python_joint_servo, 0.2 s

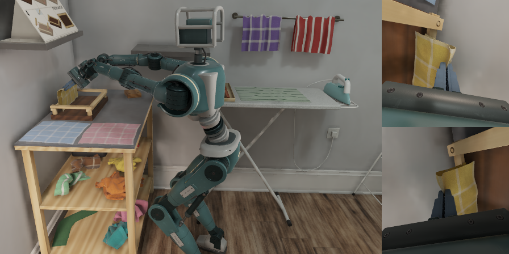R joints 96 9 -107 27 -71 35 89, 810 -139 153, 77 25 -59, -57 -17 -80, 2. L joints 95 -21 -120 9 79 -56 -30, 762 19 151, 76 24 -60, 57 19 80, 2. Torso joints 294. Base. Camera -397 1448 660, 27 -88 -39, -95 -31 3
right.servo_j([1.683, 0.160, -1.865, 0.472, -1.244, 0.612, 1.550])
right.gripper.move(0.002)
left.servo_j([1.659, -0.374, -2.102, 0.149, 1.377, -0.982, -0.519])
left.gripper.move(0.002)
torso.move(0.294)
base.move(0.000, 0.000, 0.000)

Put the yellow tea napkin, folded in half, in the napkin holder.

right.servo_j([1.663, 0.138, -1.851, 0.427, -1.234, 0.602, 1.518])
right.gripper.move(0.001)
left.servo_j([1.634, -0.388, -2.117, 0.115, 1.363, -0.962, -0.518])
left.gripper.move(0.000)
